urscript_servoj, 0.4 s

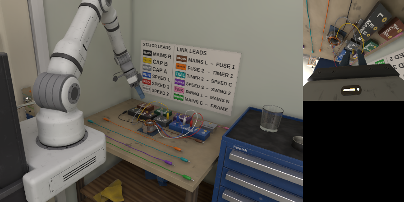R joints -19 41 102 -45 43 -71, 619 80 151, 21 -43 -88, 82 56 -8, 23. Torso joints 602. Base. Camera -376 -642 602, 78 52 -36, 56 -82 3
servoj([-0.3314, 0.7123, 1.7868, -0.7800, 0.7444, -1.2457])
rq_move(202)
set_torso([0.602])
set_base([0.000, 0.000, 0.0000])

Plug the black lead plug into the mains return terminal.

servoj([-0.4629, 0.7029, 1.9147, -1.1282, 0.6677, -1.0491])
set_base([0.000, 0.000, -0.0002])
